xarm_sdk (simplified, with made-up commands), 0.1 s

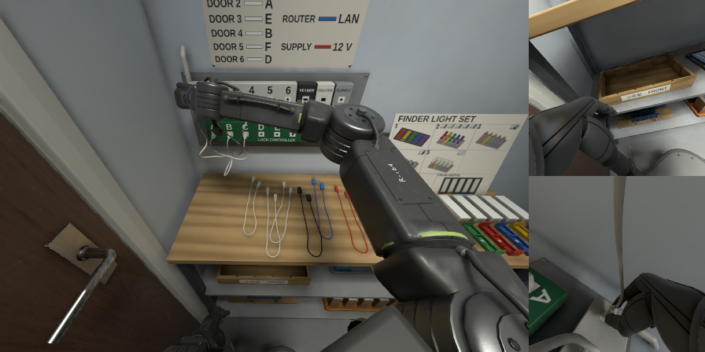R 731 -75 1154, 89 -41 -20, 42 91 0, 1, tips 14 29 103, 14 46 105, 6 38 53, -8 36 47, -18 35 43. L 262 18 662, -23 -32 -92, -97 13 20, 81, tips 13 10 103, 18 -89 104, 3 -90 105, -11 -90 102, -24 -88 86. Base. Head -24 40. Camera 123 -32 1326, 70 -31 -64, -41 -91 0
right.set_servo_cartesian([730.5, -74.9, 1154.0, 178.8, 78.3, 154.3])
right.set_gripper_position(8)
right.move_thumb(14.0, 28.6, 103.5)
right.move_index(13.6, 46.4, 105.3)
right.move_middle(5.7, 37.6, 52.8)
right.move_ring(-8.4, 35.9, 47.2)
right.move_little(-18.2, 34.7, 43.1)
left.set_servo_cartesian([261.8, 18.4, 662.3, 167.9, -20.0, -93.5])
left.set_gripper_position(850)
left.move_thumb(12.7, 10.3, 103.3)
left.move_index(17.7, -89.0, 104.3)
left.move_middle(3.3, -89.5, 105.3)
left.move_ring(-10.5, -90.1, 102.1)
left.move_little(-23.7, -87.9, 85.7)
base.move(0.0, 0.0, 0.0)
head.move(-24.1, 40.0)

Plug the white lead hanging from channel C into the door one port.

right.set_servo_cartesian([737.2, -80.6, 1150.6, 179.2, 78.0, 154.2])
right.set_gripper_position(0)
right.move_thumb(15.0, 43.6, 98.5)
right.move_index(16.7, 30.3, 98.3)
right.move_middle(5.7, 37.6, 52.6)
right.move_ring(-8.5, 35.7, 47.1)
right.move_little(-17.9, 34.7, 43.0)
left.set_servo_cartesian([263.4, 17.8, 661.7, 167.6, -19.9, -93.5])
base.move(0.1, 0.0, 0.0)
head.move(-24.0, 40.0)
